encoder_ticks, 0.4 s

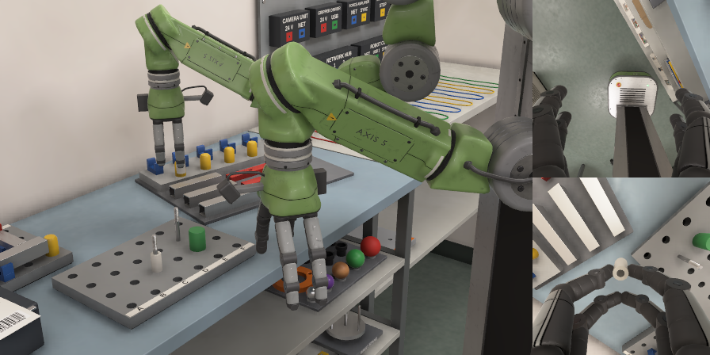R joints 28 -7 67 57 108 161 -2, 462 -398 136, -1 0 -100, 11 99 0, 12, tips 19 -14 146, 18 14 146, -18 5 142, -18 -6 142. L joints -17 -50 95 71 110 159 -143, 373 109 154, 0 0 -100, 0 -100 0, 126, tips 18 74 147, 18 -74 147, -18 -74 147, -18 74 147. Torso joints 766. Base. Camera 603 868 606, -24 -90 -38, -96 26 -2
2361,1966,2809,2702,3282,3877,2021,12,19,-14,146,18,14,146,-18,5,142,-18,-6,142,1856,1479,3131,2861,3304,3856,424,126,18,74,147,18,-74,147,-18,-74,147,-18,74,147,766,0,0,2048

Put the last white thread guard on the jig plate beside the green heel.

2216,1927,2835,2718,3260,3903,2039,0,18,-1,140,18,-7,136,-18,-5,137,-18,4,137,1857,1479,3131,2861,3304,3856,424,126,18,74,147,18,-74,147,-18,-74,147,-18,74,147,766,0,0,2048
